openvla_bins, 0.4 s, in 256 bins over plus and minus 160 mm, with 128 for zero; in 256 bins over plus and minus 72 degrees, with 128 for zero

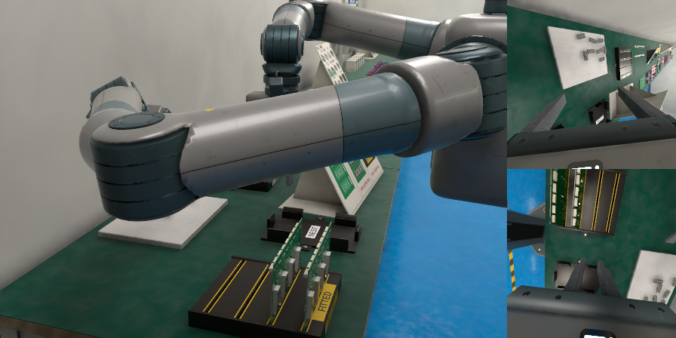R 53 16 1050, 0 95 30, -95 -10 29, 30. L -165 14 1082, 22 47 85, 23 -88 42, 128. Base. Camera 516, 1 -95 -30

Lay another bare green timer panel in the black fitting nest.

119 96 212 128 128 127 59 183 130 165 128 135 130 255 128 128 128
